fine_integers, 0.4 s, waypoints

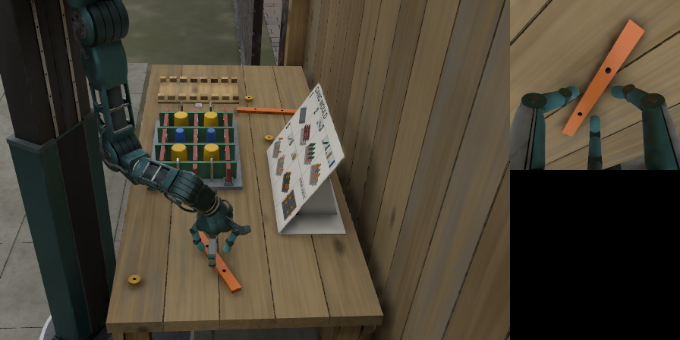R 394 -41 37, -1 0 -100, -60 -80 1, 58, tips 0 -37 152, 32 18 152, -33 19 152. Base. Camera 889 -981 1054, -31 75 -58, 91 41 5
39428,-4149,3676,29776,-9870,-88,5777,0,-3695,15198,3203,1849,15231,-3259,1881,15245,0,0,0

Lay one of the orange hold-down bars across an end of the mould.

39485,-4188,1421,29770,-9864,52,5785,0,-3699,15195,3256,1891,15223,-3296,1915,15268,0,-1,0
